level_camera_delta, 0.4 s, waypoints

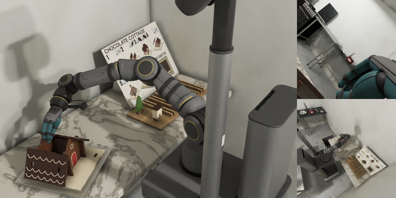R -364 782 997, -21 87 -45, -24 -49 -84, 2, tips 11 32 103, 17 49 105, 5 45 104. Base. Camera 946, -2 53 85, 100 3 0

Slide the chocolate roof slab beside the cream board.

R502503505502501500501t500500501i500499500m499503501 B500500500
